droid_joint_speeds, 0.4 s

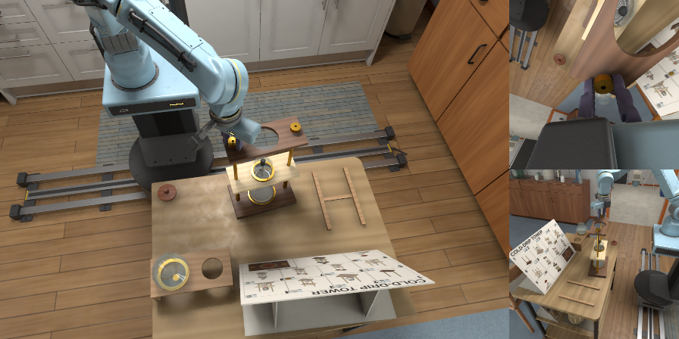R joints -10 35 35 85 -43 79 -116, 528 288 1068, 0 0 -100, 61 79 0, 23. Torso joints 530. Base. Camera 1002 275 1742, -49 8 -87, 15 99 0

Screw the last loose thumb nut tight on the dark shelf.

[-0.25, -0.07, -0.36, 0.00, 0.25, -0.07, 1.56, 0.79, 0.000, 0.000, 0.000, 0.000]
